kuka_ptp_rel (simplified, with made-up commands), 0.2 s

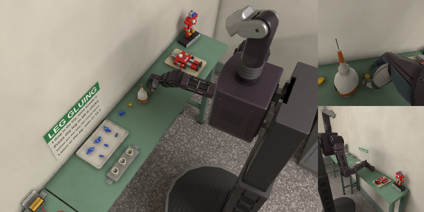R joints -2 13 -8 103 -5 -55 70, 487 -180 24, 36 37 -86, 72 -70 0, 17, tips 12 19 104, 13 60 106, 6 36 62, -8 34 55, -18 33 50. Torso joints 732. Base. Camera -13 645 1228, 27 -51 -81, -88 -47 0

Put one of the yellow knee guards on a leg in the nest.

PTP_REL {A1 0.19, A2 -0.39, A3 -0.06, A4 -1.82, A5 -0.43, A6 1.57, A7 0.14}
GRIP(10.4)
SET_thumb({thumb_x -0.1, thumb_y 6.7, thumb_z -1.1})
SET_index({index_x 0.1, index_y -6.6, index_z -1.0})
SET_middle({middle_x 0.0, middle_y -0.1, middle_z -1.2})
SET_ring({ring_x 0.0, ring_y -0.1, ring_z -0.9})
SET_little({little_x -0.2, little_y 0.0, little_z -1.2})
